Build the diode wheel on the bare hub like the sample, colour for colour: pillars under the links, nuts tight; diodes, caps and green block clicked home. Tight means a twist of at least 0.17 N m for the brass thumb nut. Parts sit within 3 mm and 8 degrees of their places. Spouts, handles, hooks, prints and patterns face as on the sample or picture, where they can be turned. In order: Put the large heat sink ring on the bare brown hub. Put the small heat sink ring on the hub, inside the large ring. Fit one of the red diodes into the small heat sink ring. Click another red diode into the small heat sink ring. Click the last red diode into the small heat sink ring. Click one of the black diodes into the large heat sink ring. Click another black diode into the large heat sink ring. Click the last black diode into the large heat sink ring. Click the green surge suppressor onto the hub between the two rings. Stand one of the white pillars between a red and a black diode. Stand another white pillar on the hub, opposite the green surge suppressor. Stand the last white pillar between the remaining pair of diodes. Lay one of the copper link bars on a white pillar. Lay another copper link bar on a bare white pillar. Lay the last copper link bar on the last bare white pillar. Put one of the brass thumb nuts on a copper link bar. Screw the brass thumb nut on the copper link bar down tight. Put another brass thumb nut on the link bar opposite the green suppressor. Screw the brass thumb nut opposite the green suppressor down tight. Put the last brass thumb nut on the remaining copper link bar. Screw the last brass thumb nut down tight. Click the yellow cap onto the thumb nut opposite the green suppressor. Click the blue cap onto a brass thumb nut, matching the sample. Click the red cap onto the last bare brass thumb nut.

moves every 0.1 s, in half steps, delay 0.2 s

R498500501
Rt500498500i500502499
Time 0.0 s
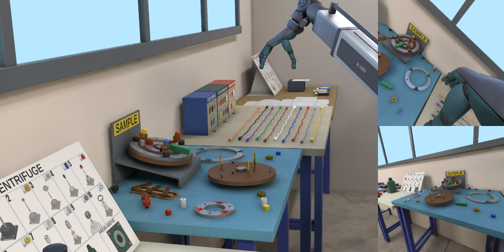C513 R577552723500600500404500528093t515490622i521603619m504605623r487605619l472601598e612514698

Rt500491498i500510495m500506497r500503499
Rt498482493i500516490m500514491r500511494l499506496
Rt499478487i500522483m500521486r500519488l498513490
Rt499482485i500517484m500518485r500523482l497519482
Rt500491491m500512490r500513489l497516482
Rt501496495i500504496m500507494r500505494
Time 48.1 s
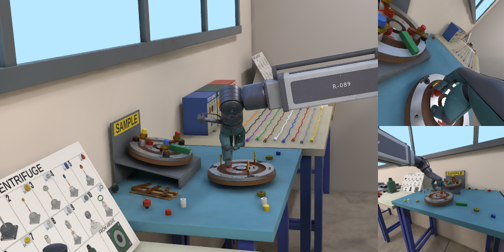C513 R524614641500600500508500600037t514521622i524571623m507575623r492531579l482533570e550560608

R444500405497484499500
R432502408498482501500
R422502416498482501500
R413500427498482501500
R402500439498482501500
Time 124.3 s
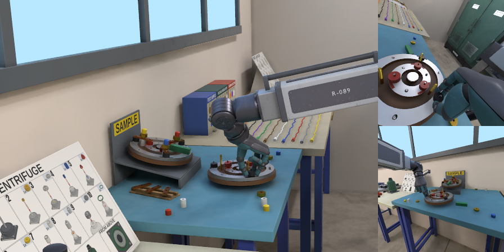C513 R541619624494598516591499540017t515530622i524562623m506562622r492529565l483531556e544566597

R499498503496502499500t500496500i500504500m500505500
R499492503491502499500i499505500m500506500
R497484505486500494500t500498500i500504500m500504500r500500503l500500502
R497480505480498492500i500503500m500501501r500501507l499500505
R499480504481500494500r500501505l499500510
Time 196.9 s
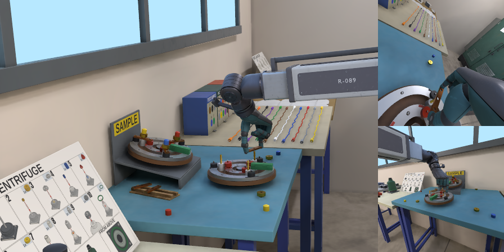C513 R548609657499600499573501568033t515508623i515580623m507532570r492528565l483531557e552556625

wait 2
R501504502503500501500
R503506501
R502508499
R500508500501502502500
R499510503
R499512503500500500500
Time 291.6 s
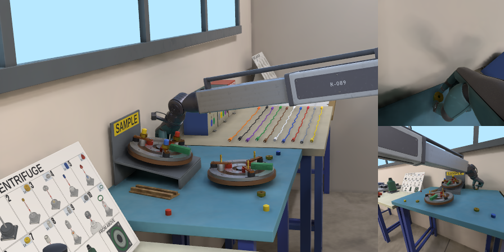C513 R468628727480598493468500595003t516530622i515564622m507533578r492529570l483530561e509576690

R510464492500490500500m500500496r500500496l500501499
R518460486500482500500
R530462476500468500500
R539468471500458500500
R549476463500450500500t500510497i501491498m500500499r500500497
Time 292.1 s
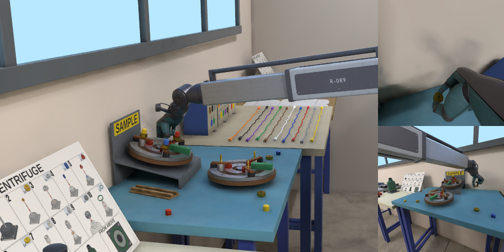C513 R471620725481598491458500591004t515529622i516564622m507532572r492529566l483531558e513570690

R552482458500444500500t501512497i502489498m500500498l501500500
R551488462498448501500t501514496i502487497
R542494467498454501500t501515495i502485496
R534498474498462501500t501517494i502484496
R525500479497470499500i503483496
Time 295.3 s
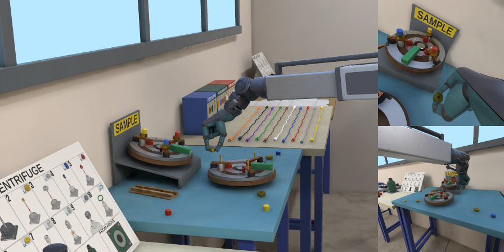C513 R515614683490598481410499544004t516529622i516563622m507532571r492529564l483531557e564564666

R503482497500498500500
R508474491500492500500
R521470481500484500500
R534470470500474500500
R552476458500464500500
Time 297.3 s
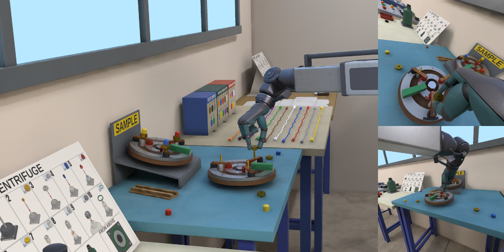C513 R547607657506598480405499468003t516530622i516564623m507532570r492529564l483531556e585557660

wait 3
R497502499
R497504499
R498506501
R498508501
R498510501
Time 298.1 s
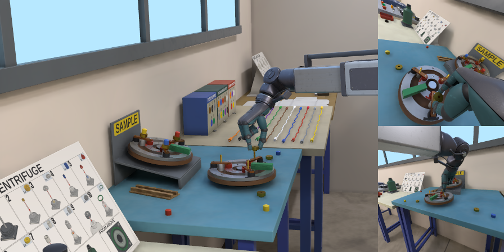C513 R547608657506598480405500468003t516530622i516564622m507532571r492529564l483531557e585558660

R498514501
R500516500
R500516500
R498514501
R498512501
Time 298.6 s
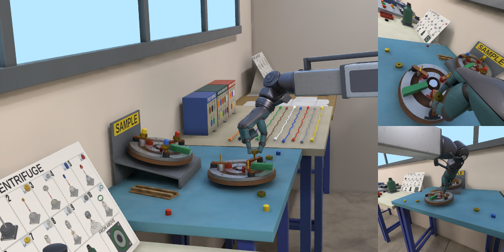C513 R547611657506598480405500468003t516530622i516564622m507532571r492529564l483531557e585561660

R500508500
R500504500
Rt500508497
Rt500510497i501490498
Rt501512496i502488497m500500499
Rt501514496i502486497
Rt501515495i502484496
Rt502517494i503482495
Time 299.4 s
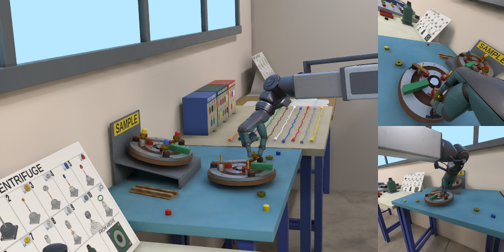C513 R547613657506598480405499468003t515530621i516564622m507532571r492529564l483531557e585563660

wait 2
R500502500500524500500
R502502499500552500500
R504502499502574499500
R502502499502590499500
R502502499500598500500
R504502499500598500500
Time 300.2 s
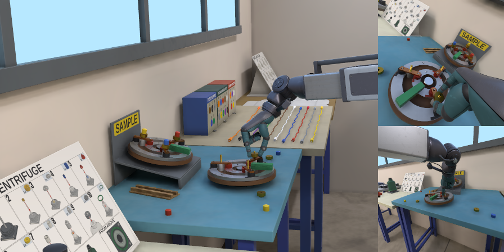C513 R547614657498598479400500510002t514531621i517564623m507532570r492529564l483531557e591562652

R503502497502596499500t504516495i501482495
R501502496502596499500
R501502496502594499500
R501502496502594499500
R499502496502596499500
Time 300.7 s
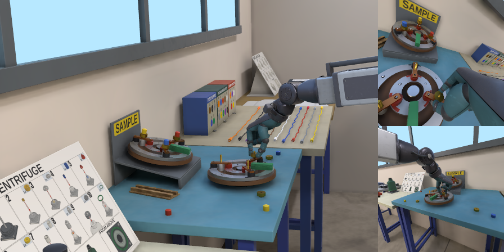C513 R548614657483598488447501585002t516532621i515565623m507532570r492529564l483531557e593562627

R497502497502598499500t500514495
R497502499502598499500
R497502497500598500500
R497502497499598498500
R495502497499600498500
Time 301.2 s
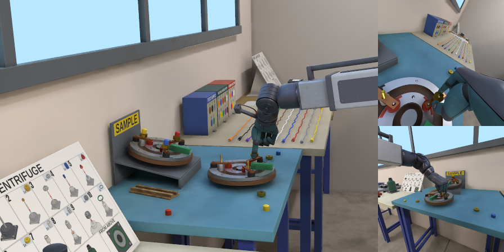C513 R548614657479598506533501594002t517531622i515564622m507532570r492529564l483531557e576562614

R495502497499598498500
R496502499499598498500
R496502499499590498500
R496502499497578499500
R496502501497550499500
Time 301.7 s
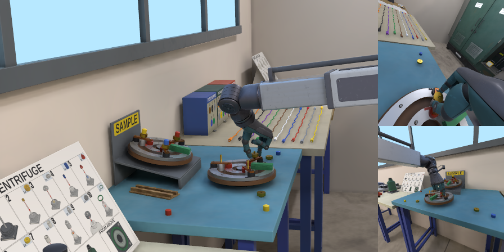C513 R548614656490598519592501539003t516530622i516563622m507532570r492529564l483531557e550563621

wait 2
Rt501514495i502486496
Rt501506498i501494499r500500499l500500501
Rt500499500i500501500r500499500l501500500
Rr499500500l501500500
Rr500501500l501500500
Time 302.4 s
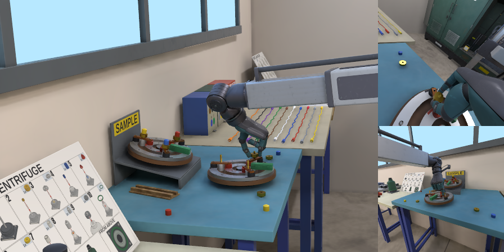C513 R547614656499598521600501503004t516530622i516564622m507532570r492529564l483531557e542563629

Rt500499500i500501500r500501500l500500501
Rt500498500i500502500l500500501
Rt500494500i500506500m500500503r500500502l500500502
Rt500495500m500500507r499500503l500500506
Rt500497500m499502511r499499506l500499507
Rm499502507r499502508l500501508
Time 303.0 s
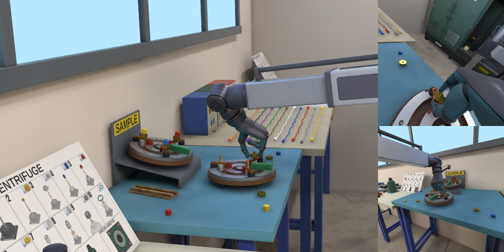C513 R547614656499598520600501503009t515526622i516568623m507532571r492529565l483531557e542563629

R500494500l500501505
R500488500500498500500m500501503r500502505
R500484500500490500500m500501503r500501503l500501502
R500482500498478501500m500501503l500501505
R501482502498466501500m500501503r500500501
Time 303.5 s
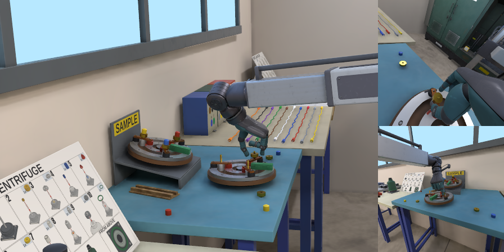C513 R547613656499598520600501503015t515523622i516571623m506534581r491531575l482531566e542562629

R501484502499456498500m500501503r500500501l500501502
R501486502499442498500m500501503l500501501
R501488502497430499500
R501490502497426499500l500500501
R501492502497424499500
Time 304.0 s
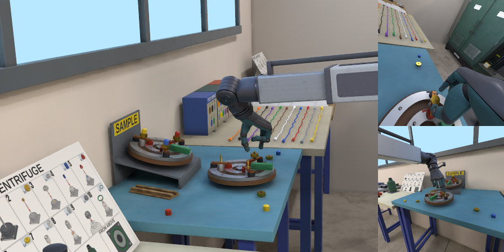C513 R547608656491598516589501545016t515523622i516571623m506536586r491531578l482532570e549558622

R501494502499424498500
R501494502499424498500
R499496504499424498500
R499498504499426498500
R499498503499426498500
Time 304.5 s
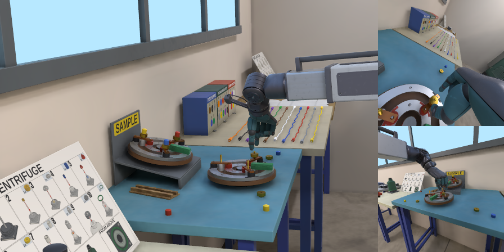C513 R548606656486599505537500593016t515523622i516571623m506536586r491531579l482532570e567555614

R499498503499424498500
R499498503500424500500
R499498503500424500500
R499500503502432499500
R499500503502440499500
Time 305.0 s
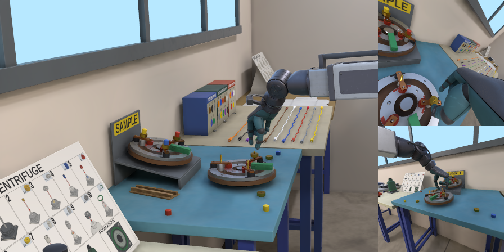C513 R547605656489599495467501594016t515523622i516571623m506536587r491531579l482532570e584554618

R499500503500452500500
R499500503500464500500
R497500503500474500500
R499500503500484500500
R498502501498492501500
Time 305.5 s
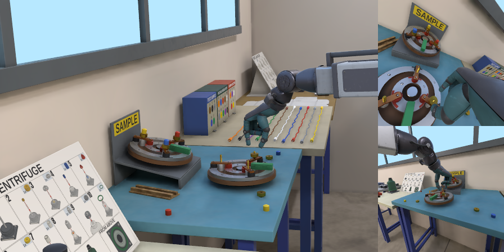C513 R547605656493599493428500569016t515523622i516571623m506536587r491531579l482532570e592554626

hold
hold
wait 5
Ri500501500
Rt500495501i500508500m499504505
Rt499483502i501519499m498515523
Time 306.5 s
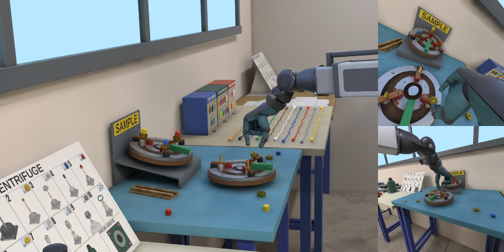C513 R547605656493599492424500565016t515523622i516571623m506536587r491531579l482532570e593554629

Rt500473501i504526498m498542535
Rt500474499i507523496m500560528
Rt500483498i506514497m502546513
Ri504506499m502529501
Rm501512499
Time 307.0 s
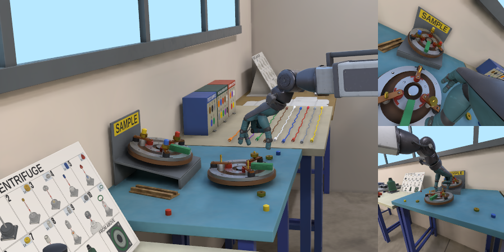C513 R547605656493599492424500565074t515498623i520598621m504576622r491531579l482532570e593554629

hold
R498500501499498498500t500502500i500498501m500497500
R498500501499494498500t500506500i500494502m500492500
R499500503502488499500t500509500i500492503m500489500
R499500503502480499500t500511500i500490503m500489500
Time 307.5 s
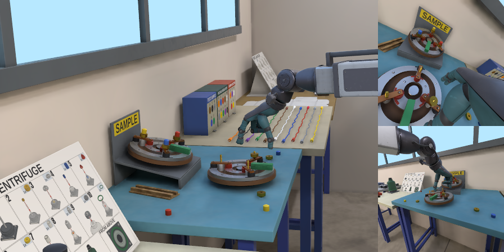C513 R547605656494599491423501564093t515492622i523602620m506602623r491531579l482532570e592554629

R498502501502470499500t500511500i500490502m500489500
R498502501500458500500t500511500i500490501m500489500
R498500501500448500500t500510500i500490501m500489500
R498500501502436499500t500508500i500490500m500489500
R498500501504428499500t500506500i500489500m500489500
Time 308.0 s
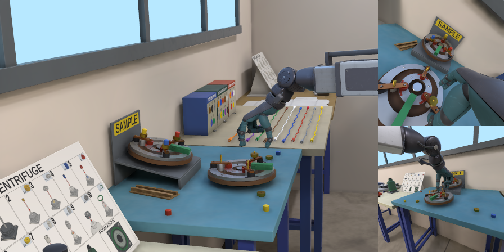C513 R547605657496600491408500540062t515508622i523586623m506584623r491531579l482532570e593554634

R496500501502424499500t500506500i500491500m500494500
R496502501502424499500t500506500m500494500
R499502503503424501500t500507500i500495500
R498502501503424501500t500508500i500496500
R497502499502424499500t500499499i500496499m500497499r500500499
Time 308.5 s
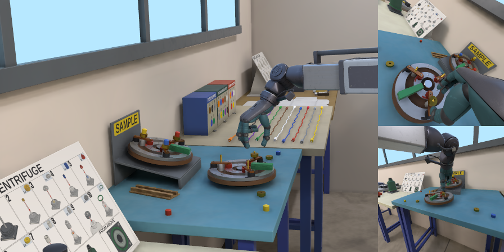C513 R547605657501600495404500472039t515518622i523573623m506571623r491531579l482532570e589554650

R498504501502424499500t501505498i500495499m500495498r500500497l501500499
R500504500500424500500t500502500i501500500m501500500r500500499l500500501
R500504500500424500500t500503500i500501500m500499500l500500501
R498504501501424502500t500508498i500497499m500497499r500499497l501500498
R498506501501428502500t501516496i499492499m499493498r500499496l502499496
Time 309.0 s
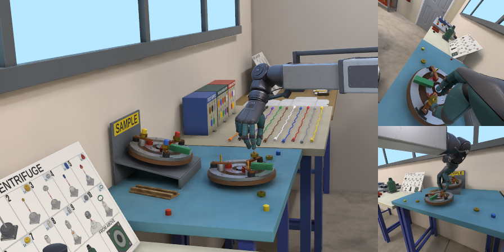C513 R547606657502600498446500416028t515525621i524568623m506567622r492531578l482532570e576555663

R499508498500438500500t501515496i499492499m500493498r500499496
R499508498499450498500t499494502i500505501m500505501r500501502l500501503
R498506501500464500500l500501502
R498506501500474500500t499489503m500507502l500501502
R500508500502484499500l500501502
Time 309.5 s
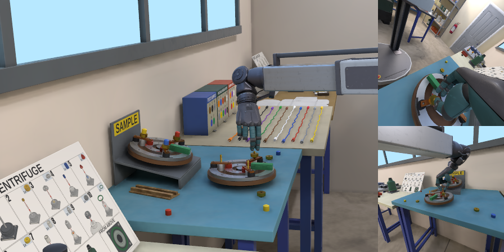C513 R547607657500600499501499400016t515533620i523565622m506565622r492531576l482532568e562556667

R500508500502490499500
hold
R498504501l500500501
hold
hold
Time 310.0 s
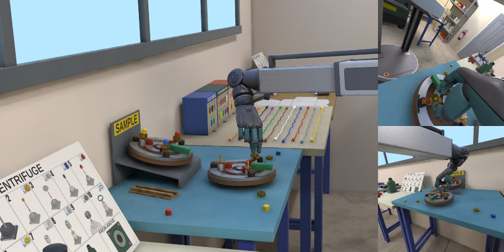C513 R547609657499600500513500401028t515526622i523569623m506569623r492532578l482533570e558558666

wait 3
R500506500500494500500
R500514500500490500500
R498518501500488500500
R498516501499488498500
R500512500499492498500
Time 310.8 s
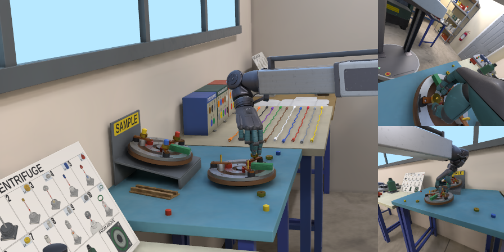C513 R547611657499600500516500401028t515526622i523569623m506569623r492532578l482532571e557559666

R500506500500496500500
hold
hold
R498500501500502500500t500503500i500497500m500496500
R498500501500504500500t500505500i500496500m500495500
